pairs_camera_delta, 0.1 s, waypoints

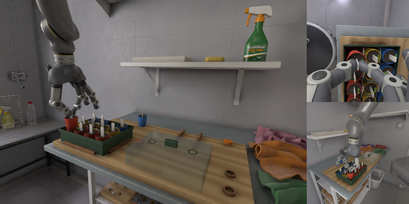R -312 31 581, -9 93 36, 48 -28 83, 0, tips 0 -12 175, 30 96 176, 0 9 177, -30 94 176. Base. Camera 294, 3 -98 -19

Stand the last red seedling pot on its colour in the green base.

position x=-1 y=+26 z=+5 rotation rx=-0.1 ry=-0.6 rz=+0.2 thumb thumb_x=+0 thumb_y=+10 thumb_z=-4 index index_x=+0 index_y=+1 index_z=+0 middle middle_x=+0 middle_y=-16 middle_z=-7 ring ring_x=+0 ring_y=+1 ring_z=+0 | base forward=+0 left=+0 turn_left=+0.0
